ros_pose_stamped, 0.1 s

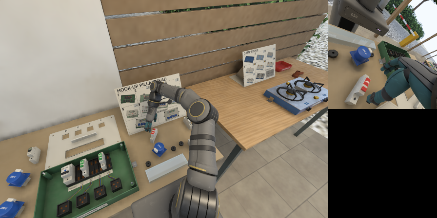R 482 -24 124, 2 1 -100, -65 76 0, 64, tips 12 1 105, 18 78 106, 4 78 105. Base. Camera 14 123 731, 64 -30 -70, -43 -90 0
pose: {position: {x: 0.4818, y: -0.0237, z: 0.1238}, orientation: {x: -0.349, y: 0.937, z: 0.001, w: 0.009}}
gripper: {position: 0.0643}
thumb: {thumb_x: 0.0124, thumb_y: 0.0009, thumb_z: 0.1046}
index: {index_x: 0.0180, index_y: 0.0779, index_z: 0.1055}
middle: {middle_x: 0.0037, middle_y: 0.0777, middle_z: 0.1052}
base: {forward: 0.0000, left: 0.0000, turn_left: 0.000}

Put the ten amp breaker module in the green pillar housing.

pose: {position: {x: 0.4780, y: -0.0298, z: 0.1027}, orientation: {x: -0.410, y: 0.912, z: -0.001, w: 0.000}}
gripper: {position: 0.0648}
thumb: {thumb_x: 0.0125, thumb_y: 0.0006, thumb_z: 0.1046}
index: {index_x: 0.0180, index_y: 0.0781, index_z: 0.1055}
middle: {middle_x: 0.0038, middle_y: 0.0779, middle_z: 0.1052}
base: {forward: 0.0002, left: -0.0002, turn_left: 0.000}
